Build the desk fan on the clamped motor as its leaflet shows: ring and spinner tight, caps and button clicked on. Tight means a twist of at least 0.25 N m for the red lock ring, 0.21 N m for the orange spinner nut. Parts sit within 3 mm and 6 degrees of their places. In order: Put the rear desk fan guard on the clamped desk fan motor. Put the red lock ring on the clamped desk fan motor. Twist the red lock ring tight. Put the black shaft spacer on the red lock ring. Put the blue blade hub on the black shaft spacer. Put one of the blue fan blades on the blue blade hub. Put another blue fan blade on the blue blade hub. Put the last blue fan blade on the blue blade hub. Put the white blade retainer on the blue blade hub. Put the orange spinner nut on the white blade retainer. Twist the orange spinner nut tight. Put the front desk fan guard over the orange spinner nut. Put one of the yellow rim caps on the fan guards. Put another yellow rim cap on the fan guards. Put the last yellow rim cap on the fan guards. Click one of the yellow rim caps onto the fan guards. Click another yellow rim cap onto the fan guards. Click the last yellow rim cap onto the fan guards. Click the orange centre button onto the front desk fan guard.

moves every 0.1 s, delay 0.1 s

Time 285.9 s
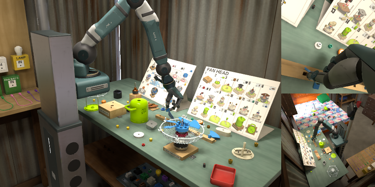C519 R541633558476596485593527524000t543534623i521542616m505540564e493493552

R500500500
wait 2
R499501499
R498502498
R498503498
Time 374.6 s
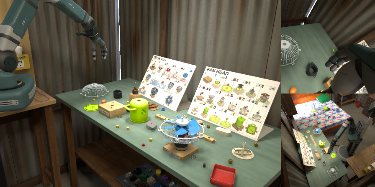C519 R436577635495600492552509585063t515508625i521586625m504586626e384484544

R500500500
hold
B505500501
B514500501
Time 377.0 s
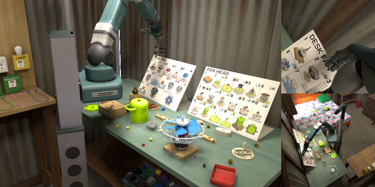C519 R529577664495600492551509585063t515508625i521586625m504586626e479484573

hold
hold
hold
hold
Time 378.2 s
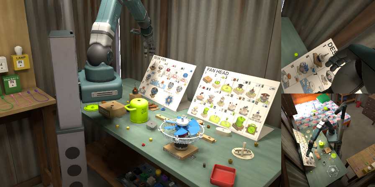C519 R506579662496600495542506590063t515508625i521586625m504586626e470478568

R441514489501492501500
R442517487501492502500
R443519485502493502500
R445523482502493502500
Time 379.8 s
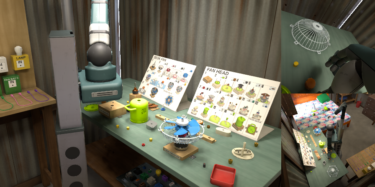C519 R439630631488599501507500600063t515508625i521586625m504586626e449491589

R498507498
hold
hold
hold
R499503501t500504500i500495500m500495500
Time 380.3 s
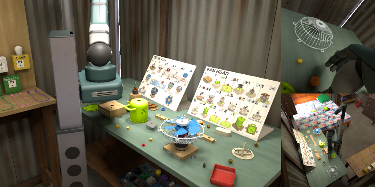C519 R439632631488599501507500600063t515508625i521586625m504586626e448493591

R499507503
R499516507i500495500m500495500
R498523511t500504500i500495500m500494500
R498526509t500504500
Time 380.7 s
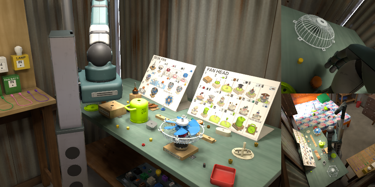C519 R438639634487599500507500600053t515512625i521580625m504580626e447499596

R499524506501500500500t500504500
R500518503t500501500
R500513501t500507499i500495500m500497499
R500508500t500502500i500498500m500499500
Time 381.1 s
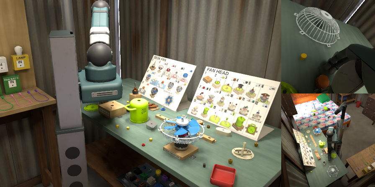C519 R438647636487599501507500600046t515516625i521577625m504576626e447508602

R500503500i500501500m500501500
R500501499t500498500i500502500
hold
hold
hold
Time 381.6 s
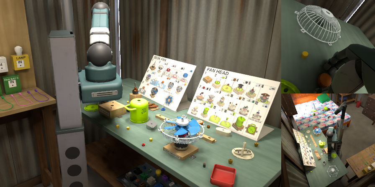C519 R438648636487599501507500600046t515516624i521577625m504577625e447509603

Rt500505500i500495500m500495500
R500500500
Rt500505500i500495500m500495500
Rt500504500i500495500m500495500
Rt500504500i500495500m500495500
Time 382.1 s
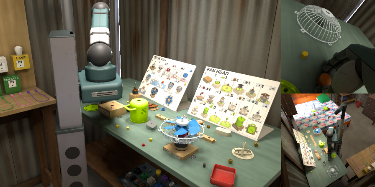C519 R438648636487599501507500600034t515522624i521571625m504571625e447509603

Rt500504500i500495500m500495500
Rt500504500i500495500m500495500
Rt500504500i500495500m500495500
Rt500504500i500495500m500495500
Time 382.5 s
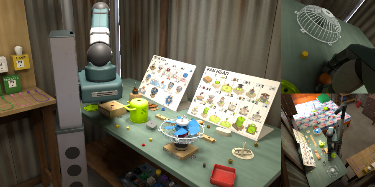C519 R438648636487599501507500600024t515526624i521565625m504565625e447509603

Rt500505500i500495500m500495500
Rt500501500i500499500m500499500
Rt500506498i499497499m500498499
Rt501512497i499494498m500497498
Rt501514496i499492497m500496498
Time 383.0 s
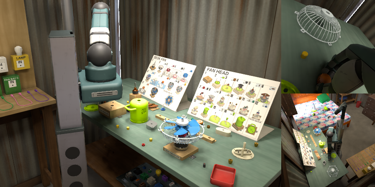C519 R438648636487599501507500600020t515528624i521562626m504563626e447508603

hold
Rt501513496i500491497m501494498
Rt500513497
hold
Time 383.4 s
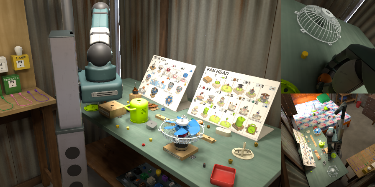C519 R438648636487599501507500600019t516529624i521562625m504563625e447509603

hold
R500498500
R500494500
R500486500
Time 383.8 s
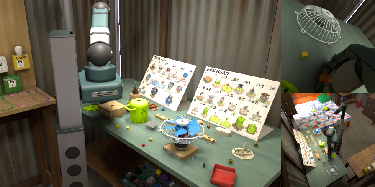C519 R438647636487599501507500600019t515528624i522561625m504563625e447507602

R500477500
R500467499
R500459499
R500457500
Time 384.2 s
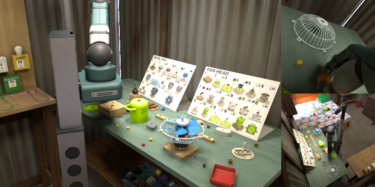C519 R438634636487599501507499600019t515528624i522561625m504563625e448495593

R500461500
R500473500t502513497i499492498m500494498
R500485500
R499494500
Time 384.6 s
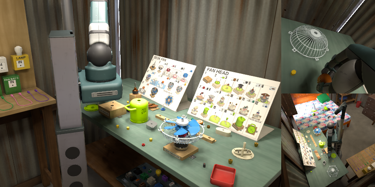C519 R438621636487599501507500600019t515528624i521561625m504563625e449485581

hold
R500500500
hold
B500500501
B499500505
B496500512
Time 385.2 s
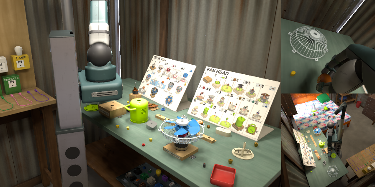C519 R438621636487599501507500600019t516528624i521561625m504563625e448485581

B493500520
B490500528
R499500500 B487500537
B484499545
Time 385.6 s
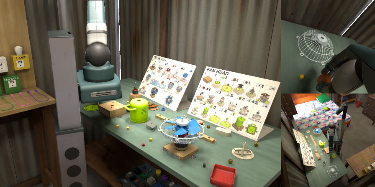C519 R427621634487599500500500600019t516528624i521561625m504563625e440485580

R499500499 B481499551
B479499556
B478499562
B476498569
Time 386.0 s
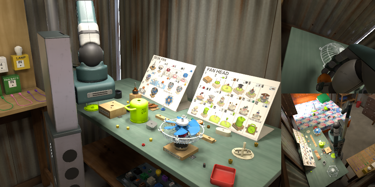C519 R402621628487599498484500599019t516528624i521561625m504563625e422485576

B474498572
R499499499 B473498574
R500499499500500500500 B472498577
B471498581
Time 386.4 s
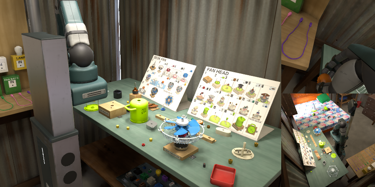C519 R369621612488599495462500592019t516528624i521561625m504563625e401485566

B470498582
R499500499 B470498582
B471498581
B472498580
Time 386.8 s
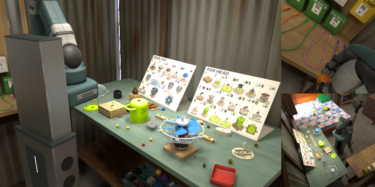C519 R338621587490599492440500580019t516528624i521561625m504563625e380485550

B472498578
B473498573
B475498570
B477498564
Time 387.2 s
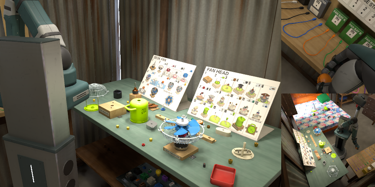C519 R316621557492599490423500564019t516528624i521561625m504563625e365485532

R501500501 B479498558
B481498552
B483499546
B486499538
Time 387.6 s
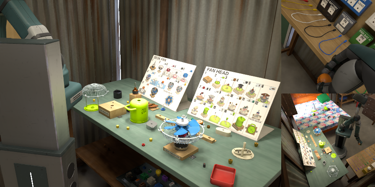C519 R304621532494599489413500550019t516528624i521561625m504563625e358485516

B489499531
R500499501 B492499524
B495499516
R501500501
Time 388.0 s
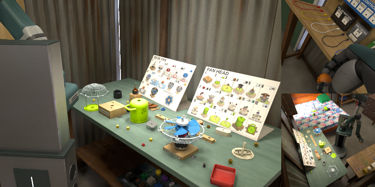C519 R300621519494599489409500542019t516528624i521561625m504563625e355485509

hold
hold
hold
R502498504500501500500 B500500500
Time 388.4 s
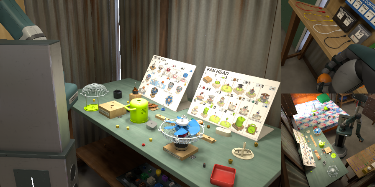C519 R300621518494599489409500542019t516528624i521561625m504563625e355485509

R505496512500503500500
R511492526500508500500
R517488539500512500500
R524487549500515500500
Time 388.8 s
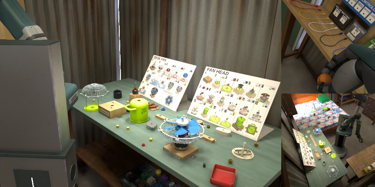C519 R303618526493599489413500549019t516528624i521562625m504563625e360482513

R529488554501516500500
R533489555501517500500
R537491555500518500500
R541492553500518500500
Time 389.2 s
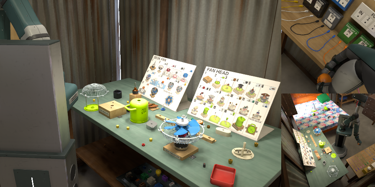C519 R316613548490599491428499569019t516528624i521562625m504563625e370479520

R545493550501518499500
R548493547501518499500
R551493545501518499500
R554494543501518499500
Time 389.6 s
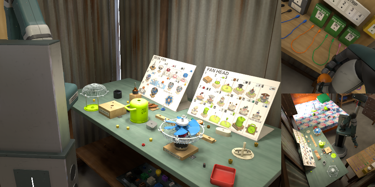C519 R334610568488599493449500586019t516528624i521561625m504563625e381476524

R556495539501519499500
R558495536500519499500
R560495533500519499500
R562495529501519499500
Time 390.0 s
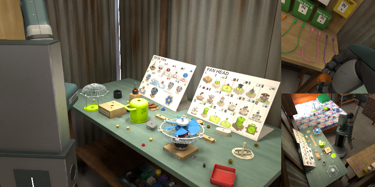C519 R357608583487599496474500597019t516528624i521562625m504563625e390475527

R564495525501518499500
R566496522501518499500
R567496518500518499500
R567496515500518499500
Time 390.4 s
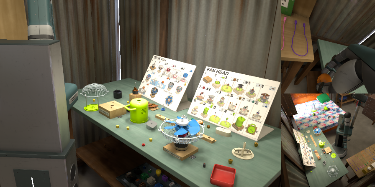C519 R382606593486599500502500600019t516528624i521561625m504563625e400474527

R568497512500518499500
R569497507500518499500
R569497503500518499500
R569497499500518499500
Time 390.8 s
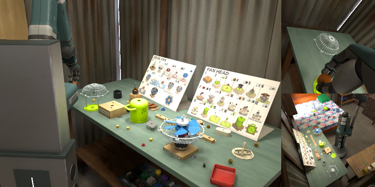C519 R410604597487599504529500596019t516528624i521562625m504563625e408474527

R569498496500518499500
R569498493500517499500
R564499490500516499500
R542499492500510499500
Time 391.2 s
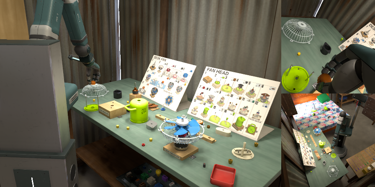C519 R437603596488599507552500585019t516528624i521562625m504563625e416475526

hold
R505500498t500513496m500495498
hold
hold
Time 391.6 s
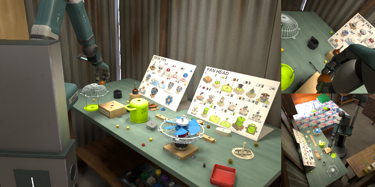C519 R444603594490599507557500582019t515528624i521562625m504563625e417475525

hold
R501500500
hold
R501500499
hold
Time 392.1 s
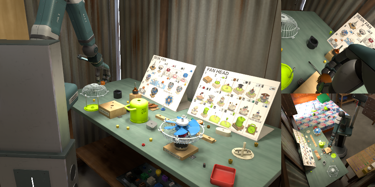C519 R444603594490599507557500582019t515529624i521561625m504563625e418475525

hold
hold
R526499494500507500500
R552499486500514500500
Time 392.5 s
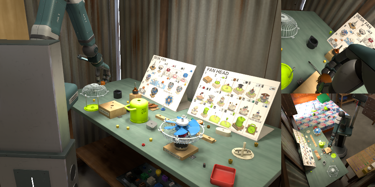C519 R449603593490599508561500579019t515529624i521561625m504563625e419475525

R562499480500516500500
R562499476500516500500
R560499472500516499500
R559500469500516499500
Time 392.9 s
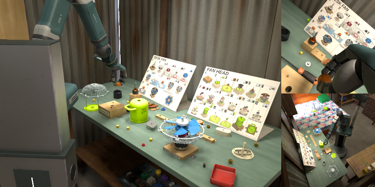C519 R474603584492599510578500563019t515529624i521561625m504563625e427476523

R559500465500516499500
R557501461500516499500
R554501458500515499500
R552501455499515500500
